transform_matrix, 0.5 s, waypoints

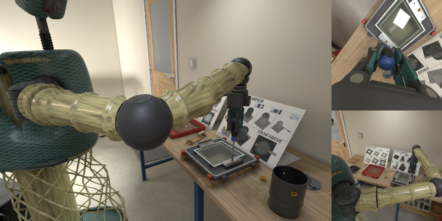R 829 -199 236, 0 0 -100, 62 79 0, 31. Base. Camera 518 -896 568, 3 94 -33, 100 -6 -6
matrix: -0.786 0.618 0.000 0.829 0.618 0.786 0.003 -0.199 0.002 0.002 -1.000 0.236; gripper: 0.031
base: 0.000 0.000 0.000

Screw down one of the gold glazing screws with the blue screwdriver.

matrix: 0.143 0.990 0.001 0.830 0.990 -0.143 0.002 -0.200 0.002 0.001 -1.000 0.233; gripper: 0.022
